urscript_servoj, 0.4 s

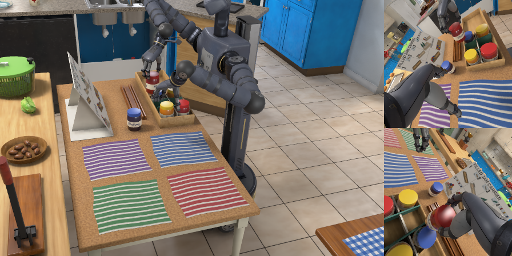R joints 131 26 -105 125 85 -61 77, 415 8 208, 1 0 -100, 89 45 0, 58, tips 15 11 124, 24 84 126, 6 84 125, -11 43 56, -22 42 50. L joints 81 75 -57 104 117 -85 -37, 450 320 213, 0 0 -100, -35 94 0, 96, tips 15 12 123, 21 -106 124, 4 -106 125, -13 -107 122, -28 -104 102. Torso joints 582. Base. Camera 1034 1752 1035, -37 -77 -52, -91 41 5
servoj([2.2848, 0.4547, -1.8413, 2.1787, 1.4877, -1.0608, 1.3449]) # right
rq_move(101) # right
set_thumb([0.015, 0.011, 0.124]) # right
set_index([0.024, 0.084, 0.126]) # right
set_middle([0.006, 0.084, 0.125]) # right
set_ring([-0.011, 0.043, 0.056]) # right
set_little([-0.022, 0.042, 0.050]) # right
servoj([1.4221, 1.3125, -0.9953, 1.8067, 2.0456, -1.4916, -0.6454]) # left
rq_move(0) # left
set_thumb([0.015, 0.012, 0.123]) # left
set_index([0.021, -0.106, 0.124]) # left
set_middle([0.004, -0.106, 0.125]) # left
set_ring([-0.013, -0.107, 0.122]) # left
set_little([-0.028, -0.104, 0.102]) # left
set_torso([0.582])
set_base([0.000, 0.000, 0.0000])

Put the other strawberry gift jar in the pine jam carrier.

servoj([2.2654, 0.2925, -1.8167, 2.1863, 1.4275, -1.0420, 1.4996]) # right
rq_move(139) # right
set_thumb([0.016, 0.035, 0.121]) # right
set_index([0.023, 0.070, 0.124]) # right
set_middle([0.006, 0.072, 0.123]) # right
set_ring([-0.010, 0.043, 0.056]) # right
set_little([-0.021, 0.041, 0.051]) # right
servoj([1.4226, 1.3103, -0.9957, 1.8079, 2.0438, -1.4907, -0.6425]) # left
set_base([0.000, 0.000, 0.0003])
